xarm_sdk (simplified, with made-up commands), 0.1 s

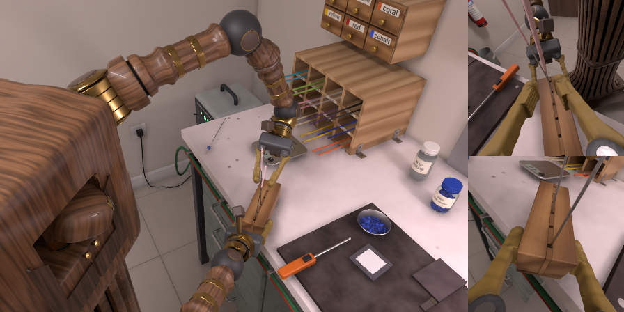R 354 335 29, 8 92 -38, 100 -9 0, 60. L 357 395 134, -8 -88 -47, -100 9 0, 22. Camera 459 -256 779, -21 73 -66, 96 28 1
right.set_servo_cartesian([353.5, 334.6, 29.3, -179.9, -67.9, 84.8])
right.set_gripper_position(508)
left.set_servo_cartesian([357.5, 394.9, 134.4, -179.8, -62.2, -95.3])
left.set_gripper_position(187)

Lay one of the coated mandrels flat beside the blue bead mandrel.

right.set_servo_cartesian([353.6, 334.7, 29.7, -179.7, -68.1, 84.6])
right.set_gripper_position(428)
left.set_servo_cartesian([356.9, 394.4, 133.9, -179.8, -62.2, -95.3])
